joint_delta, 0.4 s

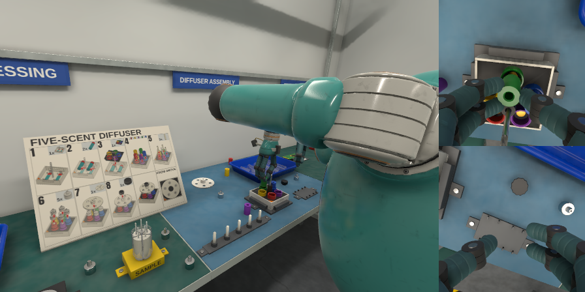R joints 93 75 -91 119 -86 72 -55, 389 -243 130, 0 0 -100, 45 -89 0, 28, tips 0 -23 145, 12 22 146, -12 22 147. L joints 96 20 -84 84 -90 83 -4, 412 -59 94, 0 7 -100, 5 -100 -7, 13, tips 0 15 145, 12 -16 147, -12 -15 146. Torso joints 485. Base. Camera -69 571 436, 74 -61 -28, -62 -78 5

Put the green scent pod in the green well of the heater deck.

Rt500500500i500499500m500501500 L485493486496481483504487t500488495i500511496m500508497 B500500500
